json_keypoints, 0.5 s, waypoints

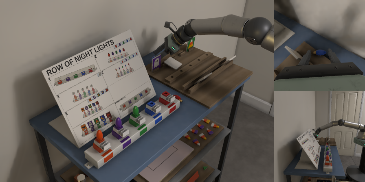R 811 -281 906, 70 20 -68, 26 -97 -1, 58. Base. Camera 493 1015 1703, 24 -76 -61, -95 -30 0
{"arm": {"points": [727.1, -304.8, 988.4, 801.4, -243.5, 906.8, 821.4, -319.2, 905.8]}, "base": [0.0, 0.0, 0.000]}

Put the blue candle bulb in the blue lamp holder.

{"arm": {"points": [734.5, -303.7, 971.6, 808.9, -242.5, 890.1, 828.9, -318.2, 889.1]}, "base": [0.1, 0.0, 0.000]}
